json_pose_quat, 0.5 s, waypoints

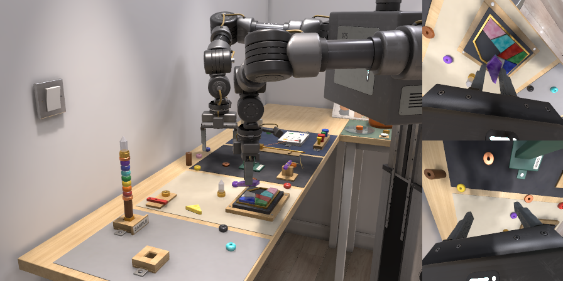R 461 -240 103, 0 0 -100, -95 30 0, 90. L 423 -16 79, 1 0 -100, 18 98 0, 29. Base. Camera 732 1073 542, -17 -94 -29, -98 18 -1
{"right": {"position": [0.461, -0.240, 0.103], "rotation": [0.001, 0.593, -0.805, 0.000], "gripper": 0.090}, "left": {"position": [0.423, -0.016, 0.079], "rotation": [0.005, 0.089, 0.996, 0.001], "gripper": 0.029}, "base": [0.000, 0.000, 0.000]}

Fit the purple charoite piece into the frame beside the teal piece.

{"left": {"position": [0.386, -0.046, 0.060], "rotation": [0.002, 0.085, 0.996, -0.001], "gripper": 0.024}, "base": [0.000, 0.000, 0.001]}
